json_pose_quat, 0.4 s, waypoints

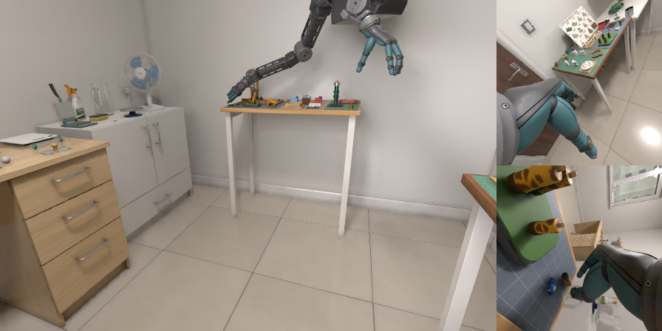R 483 -603 853, 56 -42 -71, 60 80 0, 13, tips 15 28 124, 15 67 125, 6 44 74, -10 40 66. L 272 409 1039, 7 -4 -100, 27 -96 6, 96, tips 15 12 123, 21 -106 124, 4 -106 125, -13 -107 122. Base. Camera 970 1143 1063, -30 -89 -34, -94 34 -3
{"right": {"position": [0.483, -0.603, 0.853], "rotation": [0.361, 0.293, 0.877, -0.119], "gripper": 0.013, "thumb": [0.015, 0.028, 0.124], "index": [0.015, 0.067, 0.125], "middle": [0.006, 0.044, 0.074], "ring": [-0.010, 0.040, 0.066]}, "left": {"position": [0.272, 0.409, 1.039], "rotation": [0.025, 0.990, 0.138, 0.034], "gripper": 0.096, "thumb": [0.015, 0.012, 0.123], "index": [0.021, -0.106, 0.124], "middle": [0.004, -0.106, 0.125], "ring": [-0.013, -0.107, 0.122]}, "base": [0.000, 0.000, 0.000]}

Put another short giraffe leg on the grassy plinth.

{"right": {"position": [0.483, -0.603, 0.831], "rotation": [0.360, 0.297, 0.877, -0.117], "gripper": 0.012, "thumb": [0.015, 0.027, 0.124], "index": [0.015, 0.066, 0.125], "ring": [-0.010, 0.040, 0.065]}}
